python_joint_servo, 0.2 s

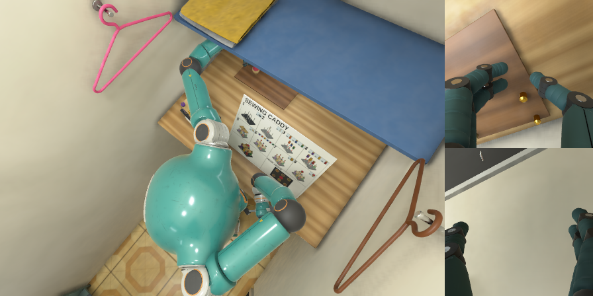R joints 137 -10 -123 102 131 -114 39, 267 -113 109, 17 -99 -1, 35 7 -93, 126, tips 0 -75 146, 12 74 147, -12 74 147. L joints -39 66 63 76 -95 92 72, 111 760 59, 1 0 -100, -42 91 -1, 28, tips 0 23 146, 12 -22 147, -12 -22 146. Torso joints 410. Base. Camera 210 -32 1073, -15 28 -95, 99 11 -13
right.servo_j([2.392, -0.175, -2.154, 1.782, 2.287, -1.998, 0.685])
right.gripper.move(0.126)
right.move_thumb(0.000, -0.075, 0.146)
right.move_index(0.012, 0.074, 0.147)
right.move_middle(-0.012, 0.074, 0.147)
left.servo_j([-0.680, 1.154, 1.103, 1.334, -1.653, 1.607, 1.259])
left.gripper.move(0.028)
left.move_thumb(0.000, 0.023, 0.146)
left.move_index(0.012, -0.022, 0.147)
left.move_middle(-0.012, -0.022, 0.146)
torso.move(0.410)
base.move(0.000, 0.000, 0.000)

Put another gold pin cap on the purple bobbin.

right.servo_j([2.392, -0.175, -2.155, 1.781, 2.287, -1.999, 0.684])
left.servo_j([-0.564, 1.302, 0.988, 1.104, -1.643, 1.587, 1.201])
